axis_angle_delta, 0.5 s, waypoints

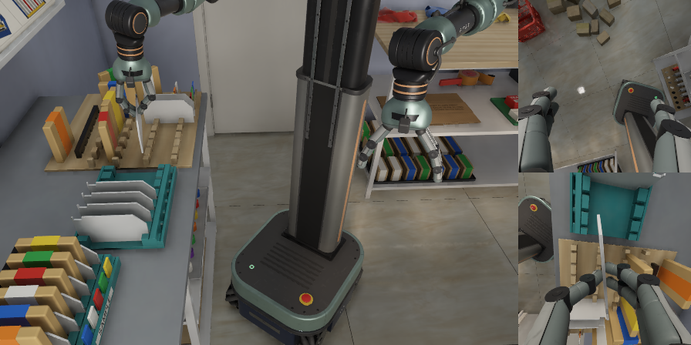R 330 -344 193, 6 -9 -99, 74 -66 11, 0, tips 0 -9 145, 12 7 146, -12 7 146. L 203 308 222, 16 16 -97, 21 -97 -12, 126, tips 0 75 145, 12 -74 147, -12 -74 147. Base. Camera 881 442 741, -62 -44 -65, -58 82 0

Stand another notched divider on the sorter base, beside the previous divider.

right position: 9.3 4.2 -2.0; rotation: -0.02 0.00 1.00 56.2; thumb: 0.0 1.2 -0.5; index: 0.0 -0.9 -0.4; middle: 0.0 -0.7 -0.3
left position: 0.0 0.0 0.0
base: 0.0 0.0 0.0
